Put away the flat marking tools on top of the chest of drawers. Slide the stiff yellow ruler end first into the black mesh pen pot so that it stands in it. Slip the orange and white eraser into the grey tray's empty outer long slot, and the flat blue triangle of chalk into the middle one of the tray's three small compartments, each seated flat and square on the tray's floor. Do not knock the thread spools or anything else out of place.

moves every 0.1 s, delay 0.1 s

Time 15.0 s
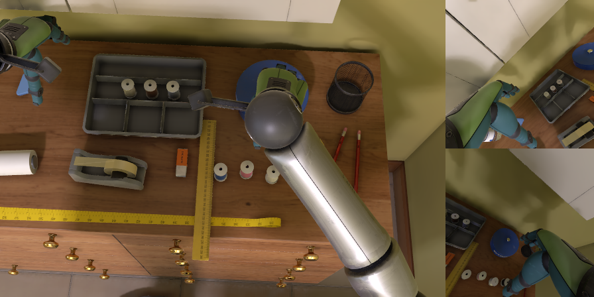C569 R520698337500600500522500597096t515488623i521606624m504606625r487607622l472604602e564685252 L431686351499600500478500403096t515512623i521394624m504394625r487393622l472396602e341635312

hold
Rm500498500
Ri498500500m500481499r500489501l500498501
Ri496500500m500456485r500458494l502476507
Ri495500500m502445462r502437467l506446496
Rm502460457r503451448l507440468
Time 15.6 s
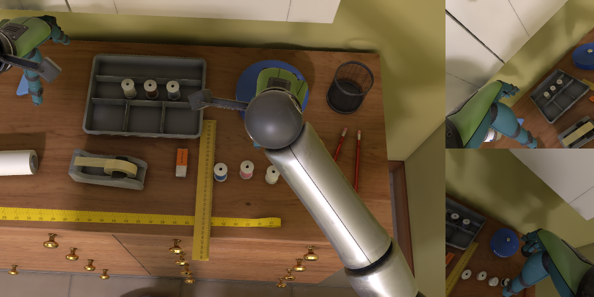C569 R520698337500600500522500597085t515488623i518605624m504571617r487576620l473588608e564685252 L431686351499600500478500403096t515512623i521394624m504394625r487393622l472396602e341635312

Ri498500500m502484470l505463455
Rm501496487l501490465
Rm500499494l500500486
Ri500499500m500500496r500500495l500501494
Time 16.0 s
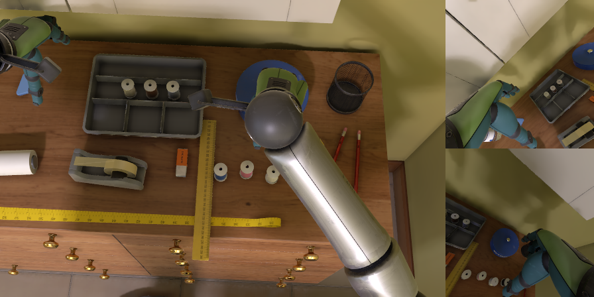C569 R520698337500600500522500597072t515488623i515605624m506544578r490540571l478538564e564685252 L431686351499600500478500403096t515512623i521394624m504394625r487393622l472396602e341635312

R499501500500499500500t500505501i500496501m500500497
R499502499500498500500i500495501
R496505496500494500500t500509501i500491501
R493509494500489500500t500512500i500487499
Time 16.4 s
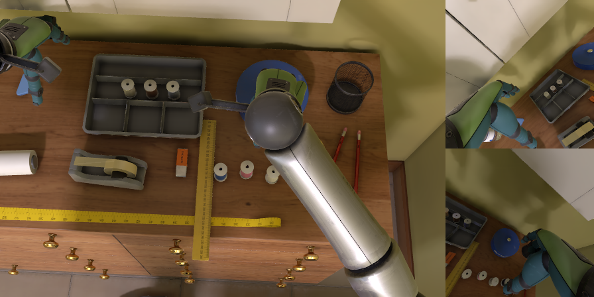C569 R520698337500600500520500598064t515493624i515600625m506543574r490540566l479539560e564685251 L431686351499600500478500403096t515512623i521394624m504394625r487393622l472396602e341635312

R490513492500485500500t500512496i500487493
R489515492500484500500t500512490i500488486
R489517492500483500500t500512483i500489484
R490518492500483500500t501510486i500497492
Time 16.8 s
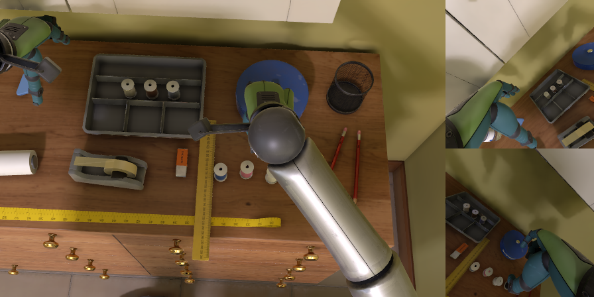C569 R516704333500600500498500600038t516509618i516581615m506543574r490540566l479539560e565689248 L431686351499600500478500403096t515512623i521394624m504394625r487393622l472396602e341635312

R490518492500482501500t500505492i501497496
R490518492500482501500t499501500i500499499
R491518492500483500500t500507499i501491496m500500497r500500498l500500498
R490518492500483500500t500503499i500499499m500500499r500500499l501500500
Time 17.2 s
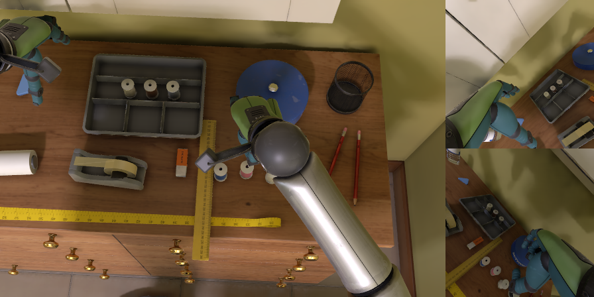C569 R511712330500600501472499596029t516516608i516577608m506543574r490540566l479539560e567695244 L431686351499600500478500403096t515512623i521394624m504394625r487393622l472396602e341635312

R490518492500483500500t501506498i501496499m500500498r500501498l500500499
R491518493500483500500t500497500i499503502m500500502r500500501l500500501
R491518493500483500500
R491518493499483500500t500496500
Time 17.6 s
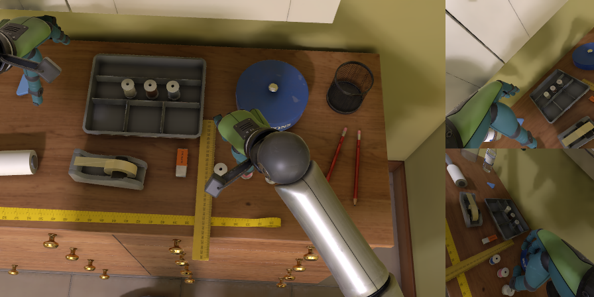C569 R507720326500600501448499585024t516520607i516574607m506543573r490540565l479539559e567699241 L431686351499600500478500403096t515512623i521394624m504394625r487393622l472396602e341635312

R490519492499482501500i500501500
R490519493500482501500
R491519493500483500500
R491518493500483500500e498504500
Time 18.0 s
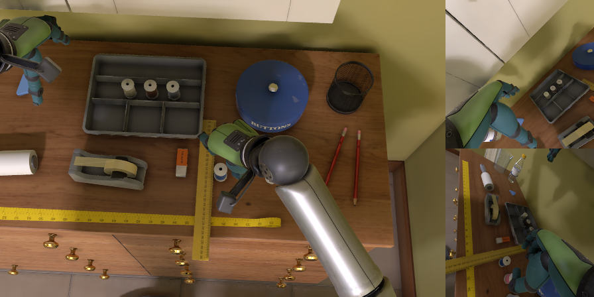C569 R503728323500600500427500569027t516517606i516576608m506543574r490540566l479539560e565703240 L431686351499600500478500403096t515512623i521394624m504394625r487393622l472396602e341635312

R491518493500483500500
R491519493500483500500
R491519493500483500500
R492519494500483500500
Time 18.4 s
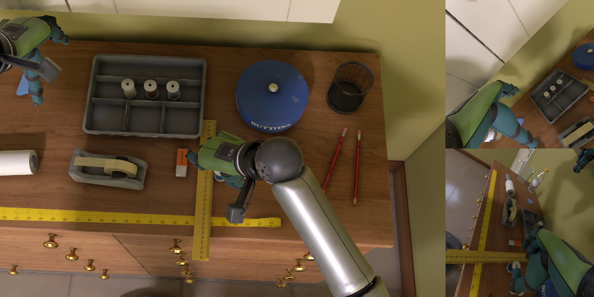C569 R499736320500600500412500548027t516517606i516576608m506543574r490540566l479539560e564705240 L431686351499600500478500403096t515512623i521394624m504394625r487393622l472396602e341635312

R492519494500483500500
R492520494500482500500
R493520494500483500500
R493521494499483500500
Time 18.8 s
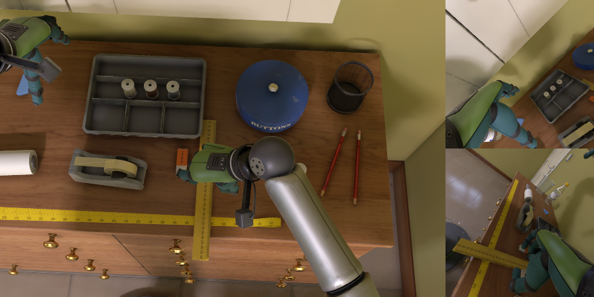C569 R496745317500600501403500523027t516517606i516576608m506543574r490540566l479539560e560709242 L431686351499600500478500403096t515512623i521394624m504394625r487393622l472396602e341635312

R492523494499486500500
R494524495500490500500
R496519497500494500500
R498511499
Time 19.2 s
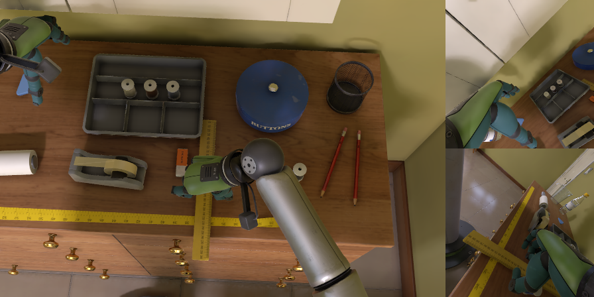C569 R493754315500600500400500505027t516517606i516576608m506543574r490540566l479539560e557712244 L431686351499600500478500403096t515512623i521394624m504394625r487393622l472396602e341635312

R499505499
R500502499
hold
hold
hold
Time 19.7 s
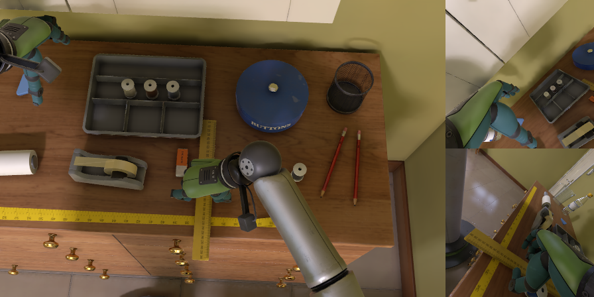C569 R492757314500600500400500504027t516517606i516576608m506543574r490540566l479539560e556714243 L431686351499600500478500403096t515512623i521394624m504394625r487393622l472396602e341635312

R501502501
R501505501501499500500
R501506501
R501505501
R501505501
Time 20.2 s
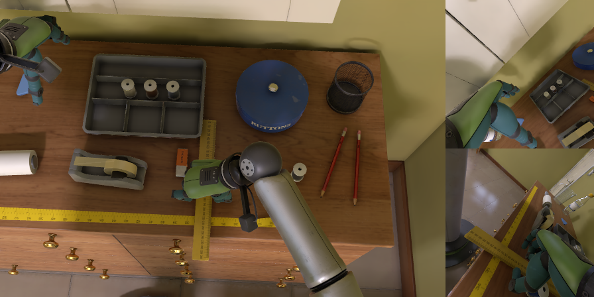C569 R493758315500600500400500503027t516517606i516576608m506543574r490540566l479539560e555714243 L431686351499600500478500403096t515512623i521394624m504394625r487393622l472396602e341635312

R500506500
R500506500
R500506500
R500506500
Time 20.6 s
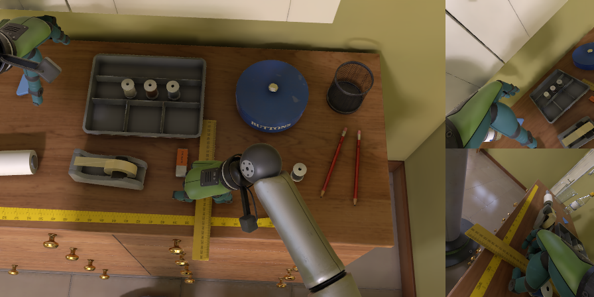C569 R493761315500600500400500503027t516517606i516576608m506543574r490540566l479539560e555715243 L431686351499600500478500403096t515512623i521394624m504394625r487393622l472396602e341635312

R500506500
R500505500
R500505500
R500504500
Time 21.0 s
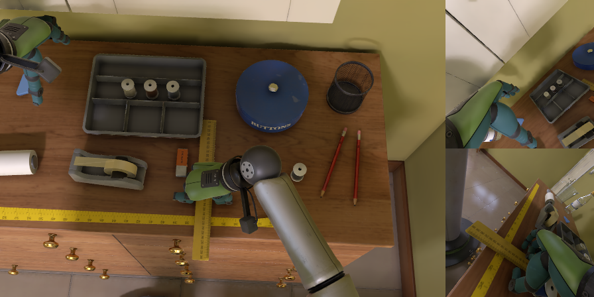C569 R493763315500600500400500503027t516517606i516576608m506543574r490540566l479539560e554716243 L431686351499600500478500403096t515512623i521394624m504394625r487393622l472396602e341635312

R500504500
R500500500
hold
Ri500501500
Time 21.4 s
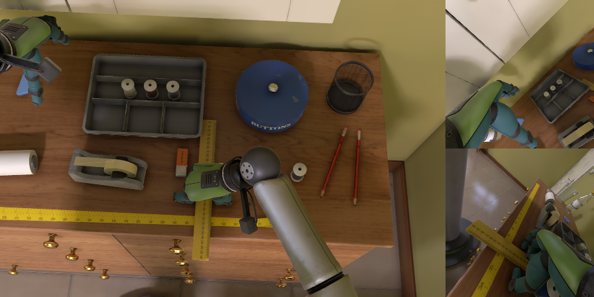C569 R493764315500600501400500503027t516517606i516576607m506543574r490540566l479539560e554716243 L431686351499600500478500403096t515512623i521394624m504394625r487393622l472396602e341635312

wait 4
R500501500t500503500i500498500
Rt500505500i500495500
hold
Ri501495501
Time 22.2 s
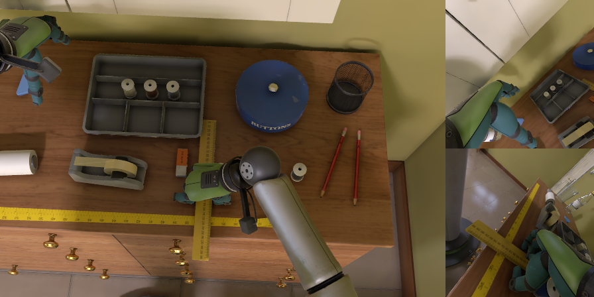C569 R493764315500600501400500503023t516521606i517573607m506543574r490540566l479539560e554716243 L431686351499600500478500403096t515512623i521394624m504394625r487393622l472396602e341635312

Rt501502500i501496501
Ri501495500
Rt500496500i500495500
Rt500497500i499500500
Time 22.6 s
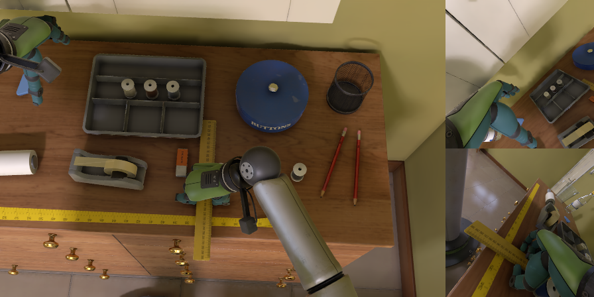C569 R493764315500600501400500503018t517523606i518568608m506543574r490540566l479539560e554716243 L431686351499600500478500403096t515512623i521394624m504394625r487393622l472396602e341635312

Rt500504499i500498499m500500499r500500499l500500499
Ri500497499m500500497r500500498l500500498
Rr500500497l501500497
Rt500504499i501496499m500500497r500500497
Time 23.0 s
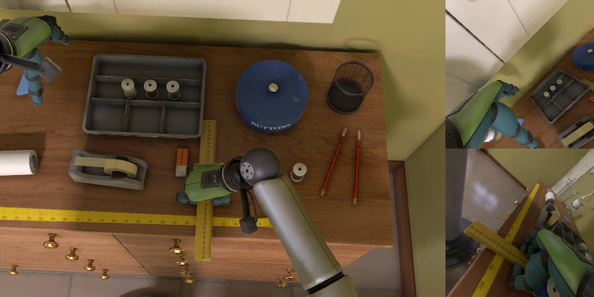C569 R493764315500600501400500503018t517523607i517568607m506543572r490540565l478539558e554716243 L431686351499600500478500403096t515512623i521394624m504394625r487393622l472396602e341635312

Ri501495498m500500497l500501498
Rt500505498i501494498m500500497r500501498l500501498
Rm500500497r500501498
Rt500506498i501493498m500500497r500501498l500501498
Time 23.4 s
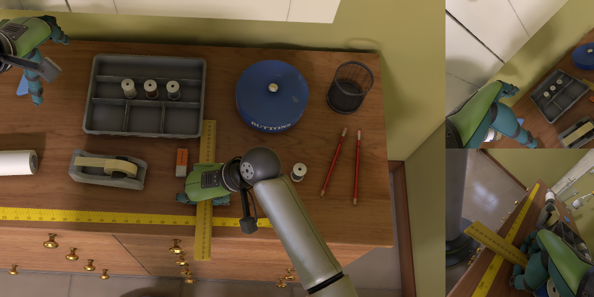C569 R493764315500600501400500503017t517523607i517568608m506544569r490540562l479540555e554716243 L431686351499600500478500403096t515512623i521394624m504394625r487393622l472396602e341635312

hold
Rt500507497i501491497m500501498r499501498l500501498
R500500500
R500499499t500509497i501490496m500501498r500501498l500500498
R499497496
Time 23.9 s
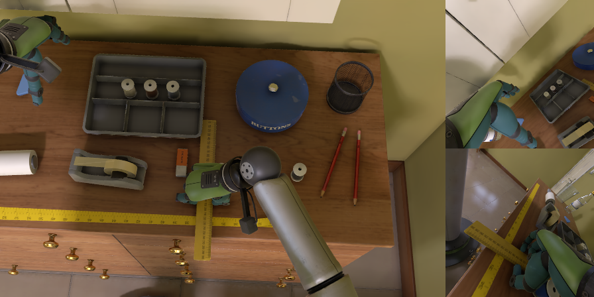C569 R493764315500600500400500503018t517524607i517568608m506544566r490542559l478541553e554716243 L431686351499600500478500403096t515512623i521394624m504394625r487393622l472396602e341635312

R499495490i502490496m500500498r500501498
R499494480
R499494472
R497492470
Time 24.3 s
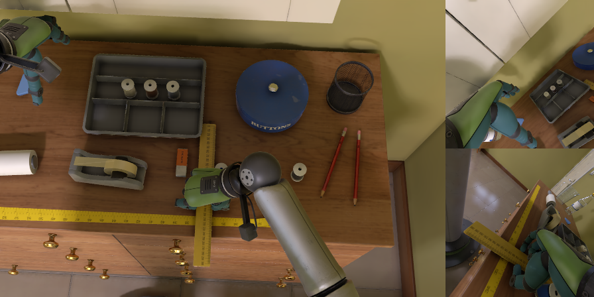C569 R493762310500600501400500503018t517523607i517568608m506545563r490543557l478541552e557716239 L431686351499600500478500403096t515512623i521394624m504394625r487393622l472396602e341635312

R496489472
R496479481500499500500
R497471490500497498500
R499472499500494495500
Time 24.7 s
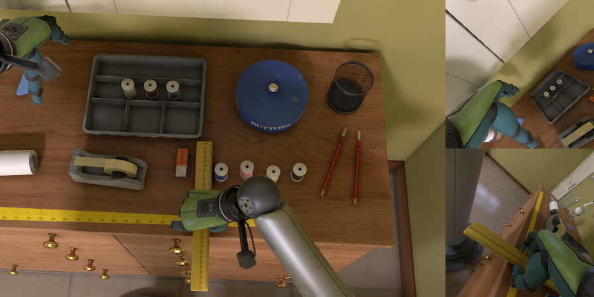C569 R491756299500600501400500503018t517523607i518568608m506545563r490543557l478541552e562716232 L431686351499600500478500403096t515512623i521394624m504394625r487393622l472396602e341635312

R502478504501491492500
R506482508502489489500
R508484509502488488500
R508486510502487488500
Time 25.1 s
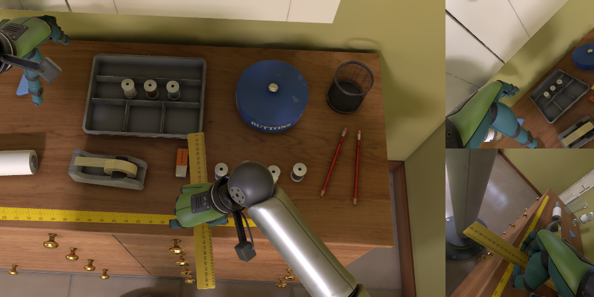C569 R493746300511599504401512491018t517523607i518568608m506545563r490543557l478541552e562709239 L431686351499600500478500403096t515512623i521394624m504394625r487393622l472396602e341635312

R508486510502487488500
R509486510503488488500
R510487510503488488500
R510488510502487488500
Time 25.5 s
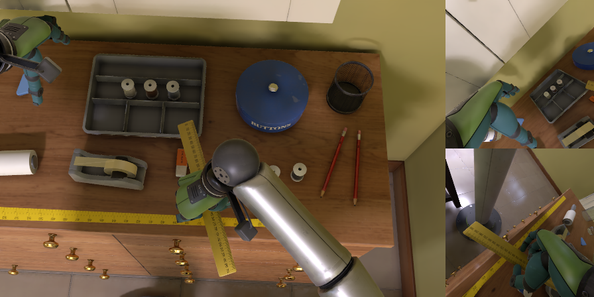C569 R497740305528595512408530473018t517523607i518568608m506545563r490543557l478541552e560701248 L431686351499600500478500403096t515512623i521394624m504394625r487393622l472396602e341635312

R510488510502487488500
R510488510503487488500
R510488511503488487500
R509488511502488487500e496478513
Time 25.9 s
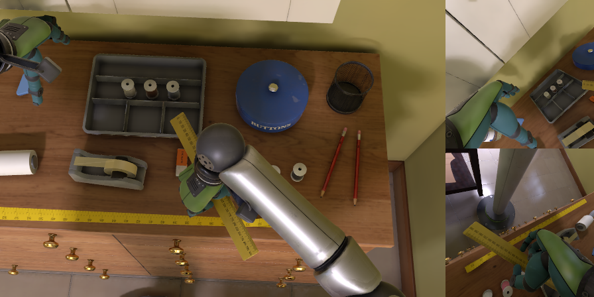C569 R502734310541588522422547458018t517523607i518568608m506545563r490543557l478541552e558693255 L431686351499600500478500403096t515512623i521394624m504394625r487393622l472396602e341635312

R510488510502488488500e498472512
R511488510503487488500e499469509
R511488510503487488500e498472508
R510489510502488488500e497472507
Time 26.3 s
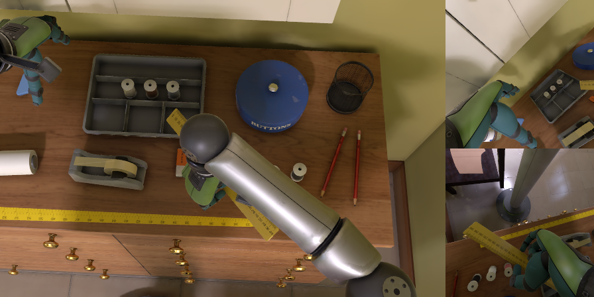C569 R507729315552578534441562448018t517523607i518568608m506545563r490543557l478541552e557682260 L431686351499600500478500403096t515512623i521394624m504394625r487393622l472396602e341635312

R511489510502488488500e497470506
R512489511503487488500e497475505
R511489511503487488500
R511489510502488488500
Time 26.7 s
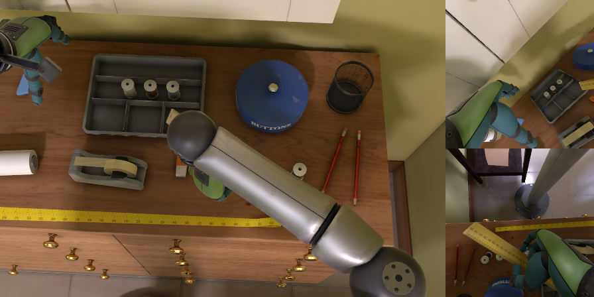C569 R512724320557567548464573441018t517523607i518568608m506545563r490543557l478541552e556670263 L431686351499600500478500403096t515512623i521394624m504394625r487393622l472396602e341635312

R512489510502488488500
R512489510503487488500
R512490510503487488500
R512490510503488488500
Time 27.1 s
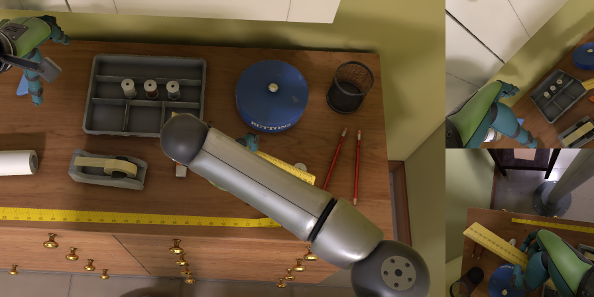C569 R517718325558554561490579440018t517523607i518568608m506545563r490543557l478541552e555664263 L431686351499600500478500403096t515512623i521394624m504394625r487393622l472396602e341635312

R513489511503488488500
R513490511502488488500
R512490510502488488500
R512490510503487488500
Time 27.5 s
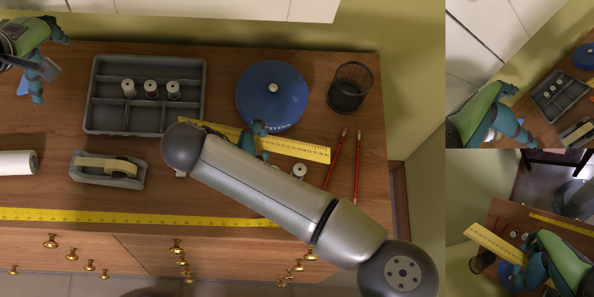C569 R522713330554541574515581444018t517524607i518568608m506545563r490543557l478541552e555659262 L431686351499600500478500403096t515512623i521394624m504394625r487393622l472396602e341635312

R514490511503487488500
R514490511502488488500
R513489511502488488500t501509496r500501499l500501499
R513490511503487488500
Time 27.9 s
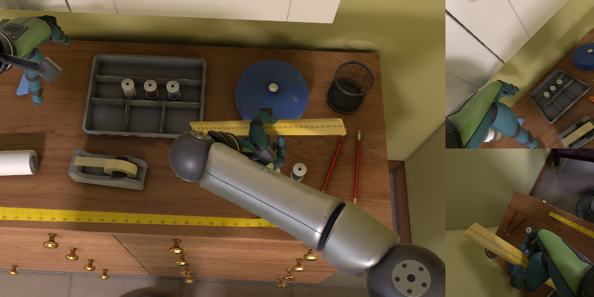C569 R528709336545529585540578452018t517524607i518568608m506545563r490543557l478541552e557654260 L431686351499600500478500403096t515512623i521394624m504394625r487393622l472396602e341635312

R514490511503487488500
R514490511502487488500e508495490
R514490512502488488500
R514490512503488488500
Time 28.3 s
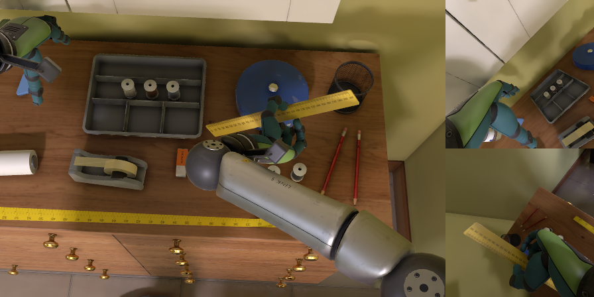C569 R533704341532518593562571465018t517524607i518568608m506545563r490543556l478542551e560651256 L431686351499600500478500403096t515512623i521394624m504394625r487393622l472396602e341635312

R515490512503487488500
R515490511503487488500
R515490512503487488500
R514490512503488488500
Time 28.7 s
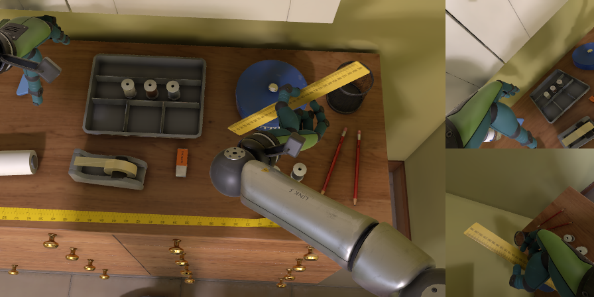C569 R539699347516509598579559482017t517524607i518568608m506545563r490543556l478542551e563648252 L431686351499600500478500403096t515512623i521394624m504394625r487393622l472396602e341635312

R514490512503488488500
R515490513502487488500
R516490513502488488500
R515489513503488488500
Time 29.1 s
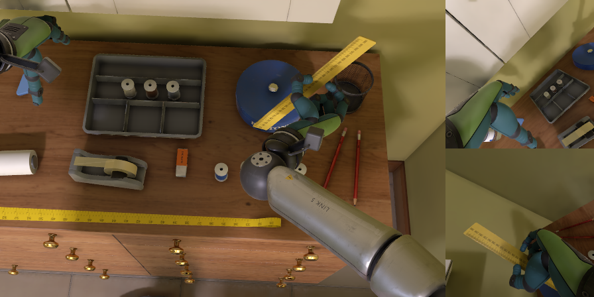C569 R544695352498504600590544500017t517524607i518568608m506545563r490543556l478542551e566646247 L431686351499600500478500403096t515512623i521394624m504394625r487393622l472396602e341635312

R515490513503487488500
R515491512502487488500
R515490513502488488500
R516490514503488488500
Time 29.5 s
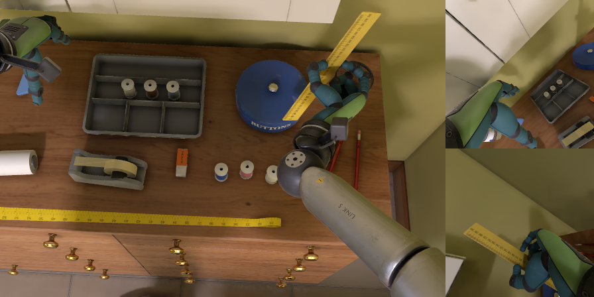C569 R550690358480502598594526519017t517524607i518568608m506545563r490543556l478542551e569645242 L431686351499600500478500403096t515512623i521394624m504394625r487393622l472396602e341635312

R517490515503487488500
R520489517503488488500
R522488521502489489500
R526490525502492492500
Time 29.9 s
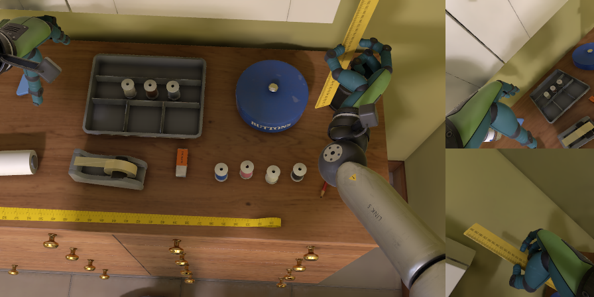C569 R556686365462503592592508538017t517524607i518568608m506545563r490543556l478542551e572647239 L431686351499600500478500403096t515512623i521394624m504394625r487393622l472396602e341635312

R528493526501495495500
R525501523
R520508520
R513509513
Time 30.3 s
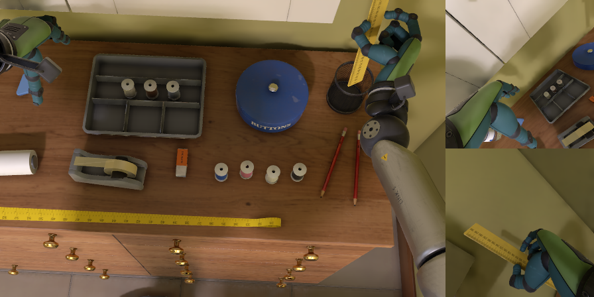C569 R567684375454506589589499546017t517524607i518568608m506545563r490543556l478542551e571654243 L431686351499600500478500403096t515512623i521394624m504394625r487393622l472396602e341635312

R506505506
hold
R500501501
hold
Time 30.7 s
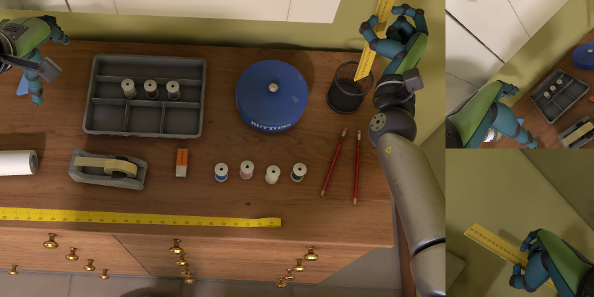C569 R571686379455505589589500545017t517524607i518568608m506545563r490543556l478542551e570659246 L431686351499600500478500403096t515512623i521394624m504394625r487393622l472396602e341635312

R500500500
hold
hold
R499503500501499500500t500507497i501493498
R497507501503499500500t500505497i500495498
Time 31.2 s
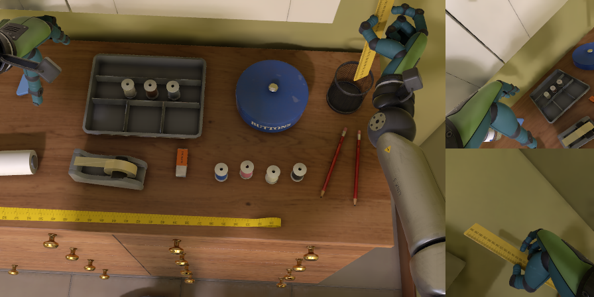C569 R570687379455505589589500545017t517524607i518568608m506545563r490543556l478542551e570659246 L431686351499600500478500403096t515512623i521394624m504394625r487393622l472396602e341635312

R496516502504500501500t500503497i500496498
R494524504505500501500t500502498i500496498l501500501
R495531504505500501500i501496499m500500501r500499501l501499501
R496533503504500501500t499500500m500500502r500499502l501499502
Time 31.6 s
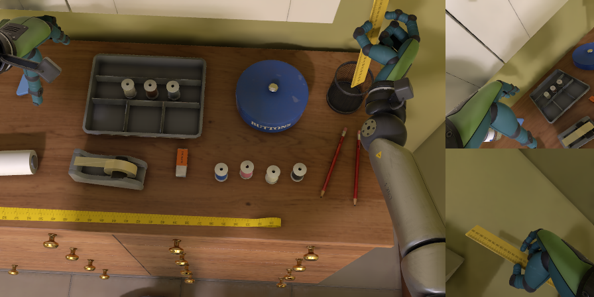C569 R569693380454500589589498546017t518524606i517569608m506545563r490543556l478542551e569667247 L431686351499600500478500403096t515512623i521394624m504394625r487393622l472396602e341635312

R497532503i500497499m500500503r500499503l500499502
R497528504502500501500m500499503l500499502
R497525505m500499503r500499502l500499502
R497520505r500499502
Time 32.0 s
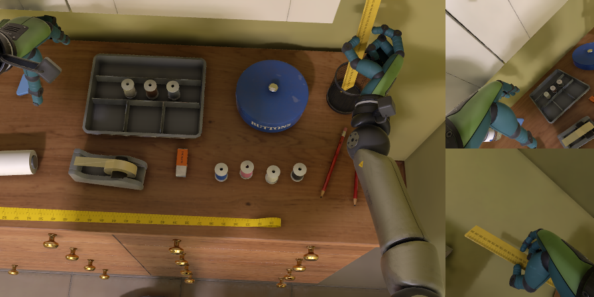C569 R567706381454496589589497546017t517524607i517568608m506544566r490542559l478541553e566679251 L431686351499600500478500403096t515512623i521394624m504394625r487393622l472396602e341635312

R498514504m500500502l501500502
R499508502
R500503501t500500499r500500501
R500501500
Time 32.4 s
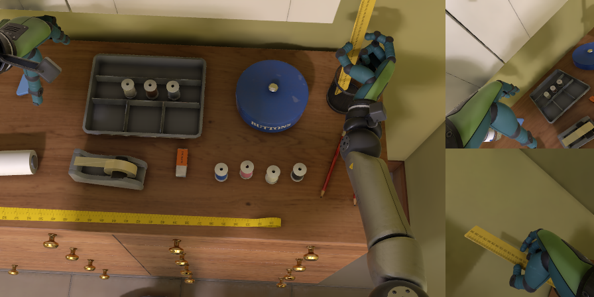C569 R566713383454495589589498546017t517524607i517568608m506544569r490541561l479540555e563684253 L431686351499600500478500403096t515512623i521394624m504394625r487393622l472396602e341635312

Rm500500501
hold
hold
R500501500
R500503500
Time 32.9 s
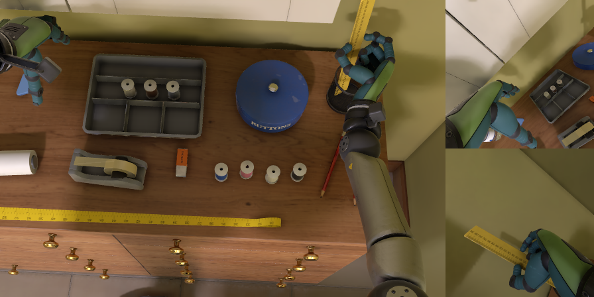C569 R566713383454495589589497546018t517523606i517568608m506544570r490541562l479540556e563684253 L431686351499600500478500403096t515512623i521394624m504394625r487393622l472396602e341635312

R500504500
R500504500
R500504500
R500504500
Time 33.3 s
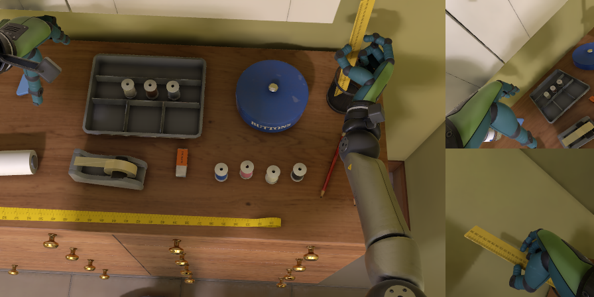C569 R566714383454495589589497546018t517523606i517568608m506544570r490541562l479540556e562685253 L431686351499600500478500403096t515512623i521394624m504394625r487393622l472396602e341635312

R500504500
R500504500
hold
hold
